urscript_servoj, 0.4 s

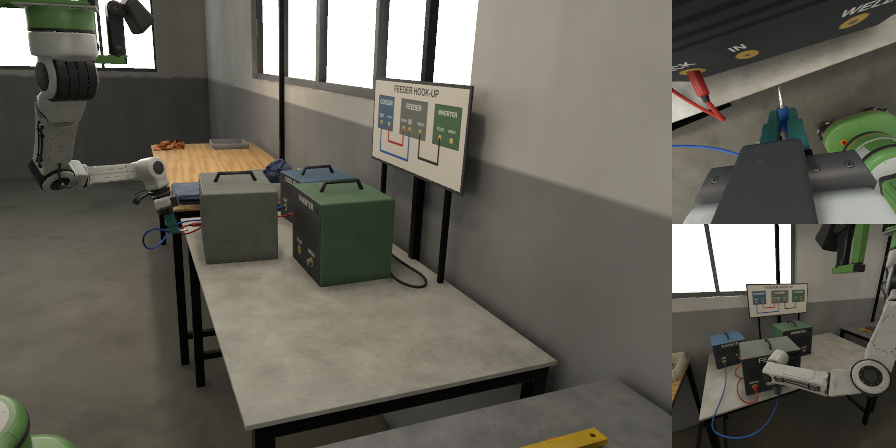R joints -120 43 85 79 -55 -75 52, 571 410 75, 27 -5 -96, -16 -99 1, 14. Torso joints 602. Base. Camera 469 -1442 655, 34 89 -29, 94 -35 3
servoj([-2.0865, 0.7434, 1.4892, 1.3803, -0.9678, -1.3145, 0.8995])
rq_move(216)
set_torso([0.602])
set_base([0.000, 0.000, 0.0000])

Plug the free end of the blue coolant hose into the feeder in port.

servoj([-1.9208, 0.7569, 1.3974, 1.2375, -0.9439, -1.2649, 0.8239])
rq_move(254)
